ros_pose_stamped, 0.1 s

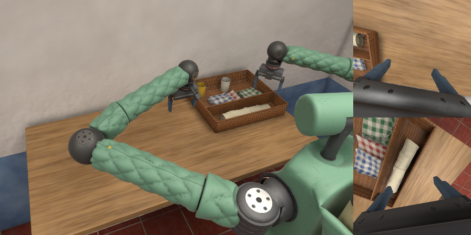R 614 -337 223, 0 1 -100, -83 -55 0, 108. L 681 121 222, 17 -2 -98, 12 99 0, 107. Base. Camera -225 696 1019, 67 -40 -63, -49 -87 4
right_pose: {position: {x: 0.6141, y: -0.3370, z: 0.2226}, orientation: {x: -0.881, y: 0.472, z: 0.005, w: 0.005}}
right_gripper: {position: 0.1077}
left_pose: {position: {x: 0.6812, y: 0.1212, z: 0.2215}, orientation: {x: 0.058, y: 0.994, z: -0.006, w: 0.088}}
left_gripper: {position: 0.1074}
base: {forward: 0.0000, left: 0.0000, turn_left: 0.000}

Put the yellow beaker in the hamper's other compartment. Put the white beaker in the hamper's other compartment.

finished: true
